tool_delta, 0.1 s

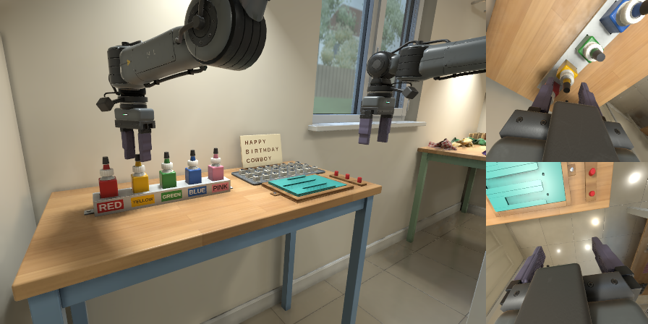R 395 88 729, 0 100 0, 83 0 56, 94. L -278 132 635, 0 100 0, 88 0 -48, 50. Base. Camera 269, 0 22 98, 100 -2 0

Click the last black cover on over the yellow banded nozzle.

R500500500 L501500499500501500503 B500500500
